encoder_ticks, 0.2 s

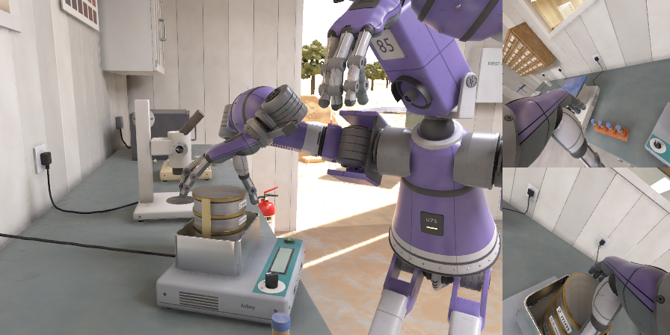R joints 143 67 -91 128 61 -109 97, 483 -314 184, 13 -10 -99, 68 -71 16, 96, tips 16 -25 116, 21 115 120, 4 113 122, -12 111 119. L joints 157 8 -75 69 -97 103 -120, 533 -39 384, 0 0 -100, -100 0 0, 96, tips 15 12 123, 21 -106 124, 4 -106 125, -13 -107 122. Torso joints 344. Camera 1027 161 394, -79 -57 -20, -59 81 1
3680,2808,1017,3500,2746,808,3147,96,16,-25,116,21,115,120,4,113,122,-12,111,119,3835,2136,1191,2834,942,3217,687,96,15,12,123,21,-106,124,4,-106,125,-13,-107,122,344

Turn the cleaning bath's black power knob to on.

3699,2798,1039,3481,2768,789,3126,96,15,-23,117,21,115,119,4,115,121,-12,116,116,3835,2136,1191,2834,942,3217,687,96,15,12,123,21,-106,124,4,-106,125,-13,-107,122,344
